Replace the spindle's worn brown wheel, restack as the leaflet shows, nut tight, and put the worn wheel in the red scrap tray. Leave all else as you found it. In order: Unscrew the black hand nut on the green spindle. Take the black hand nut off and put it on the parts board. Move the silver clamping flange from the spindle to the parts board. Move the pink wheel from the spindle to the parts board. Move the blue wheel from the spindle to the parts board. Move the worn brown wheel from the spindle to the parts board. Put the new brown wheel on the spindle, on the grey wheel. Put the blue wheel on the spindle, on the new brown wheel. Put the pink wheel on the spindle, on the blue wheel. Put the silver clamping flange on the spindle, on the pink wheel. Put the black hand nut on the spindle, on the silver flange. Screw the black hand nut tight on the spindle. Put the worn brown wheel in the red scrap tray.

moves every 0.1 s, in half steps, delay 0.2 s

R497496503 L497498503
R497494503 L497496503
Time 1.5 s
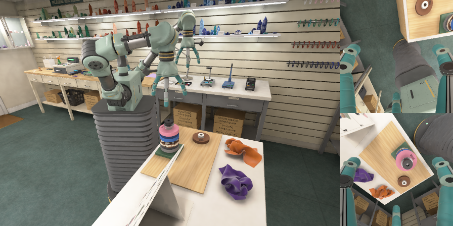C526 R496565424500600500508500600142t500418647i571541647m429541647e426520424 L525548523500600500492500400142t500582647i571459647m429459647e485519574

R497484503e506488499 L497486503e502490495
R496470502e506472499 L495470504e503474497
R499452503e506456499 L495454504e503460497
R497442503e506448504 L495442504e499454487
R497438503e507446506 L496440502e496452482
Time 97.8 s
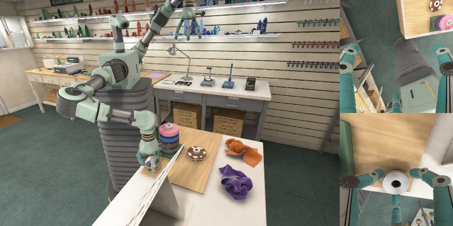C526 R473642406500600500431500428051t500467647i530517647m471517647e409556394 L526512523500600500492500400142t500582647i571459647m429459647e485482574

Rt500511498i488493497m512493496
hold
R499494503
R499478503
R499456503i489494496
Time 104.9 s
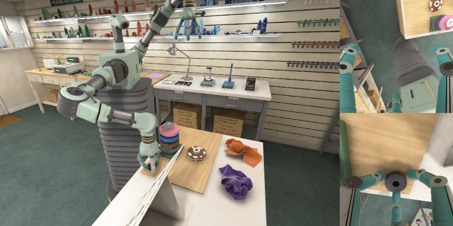C526 R473645405500600500431500428041t500473647i526515647m475515647e410555394 L526512523500600500492500400142t500582647i571459647m429459647e485482574

Rt500513496i485491494m515491494
hold
hold
R499490503500492500500
R499482503500482500500
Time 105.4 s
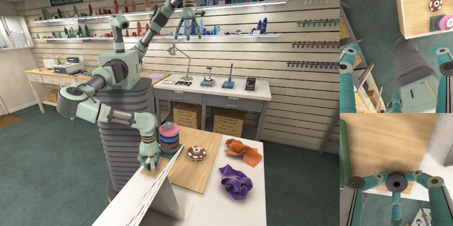C526 R473645405500600500431500428036t500474646i523513646m478513646e410555394 L526512523500600500492500400142t500582647i571459647m429459647e485482574

R499474503500476500500
R497466503500472500500
R499458503500470500500
R499450503500468500500
R500444504498466501500
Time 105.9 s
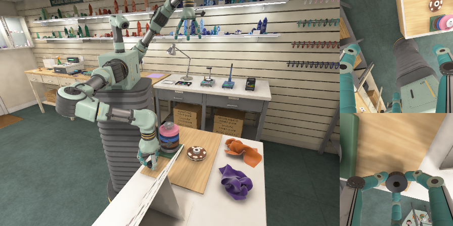C526 R473640405500600500443500418036t500474646i523513646m478513646e409555394 L526512523500600500492500400142t500582647i571459647m429459647e485482574

R500440504498464501500
R501438506500464500500
R501436508500462500500
R503436512500462500500
R506436513500460500500
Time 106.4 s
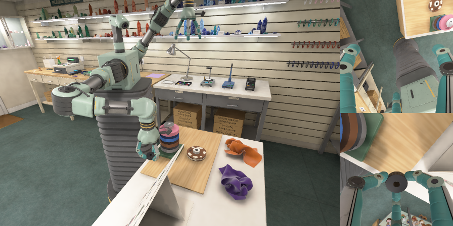C526 R474628406500600500468500405036t500474646i523513646m478513646e406554395 L526512523500600500492500400142t500582647i571459647m429459647e485482574

R507438515500460500500
R507438516500458500500
R509440520500456500500
R512440521500456500500
R515442524500458500500
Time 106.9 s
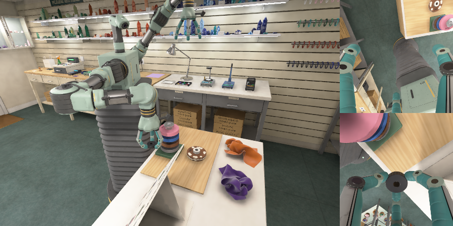C526 R476614409501600500500500400036t500474646i523513646m478513646e406553395 L526512523500600500492500400142t500582647i571459647m429459647e485482574

R517444528500458500500
R519448533501456502500
R520452535499456503500
R524458540498456501500
R526462543500458500500
